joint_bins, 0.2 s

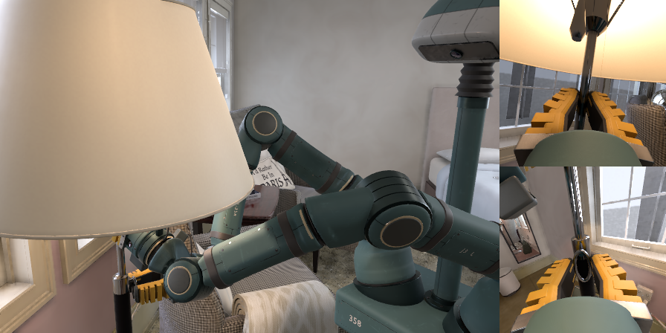R joints 31 35 11 122 156 66 -19, 633 -313 946, 100 0 0, 0 -100 4, 22. L joints -27 67 5 65 127 59 27, 660 -311 1113, 30 -86 40, -94 -33 0, 10. Torso joints 17. Camera 874 388 1369, -58 -78 -23, -81 59 1

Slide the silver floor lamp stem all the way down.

128 128 128 128 128 128 128 120 128 128 128 128 128 128 128 89 128
